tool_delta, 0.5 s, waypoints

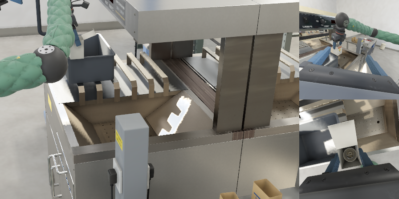R -278 660 1940, 29 95 9, 31 -1 -95, 55. L -567 550 2030, 80 7 -59, -60 17 -79, 110. Camera 1149, 1 43 90, 100 -3 0

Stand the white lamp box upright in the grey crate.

R500405493500501500496 L500501500500500500500
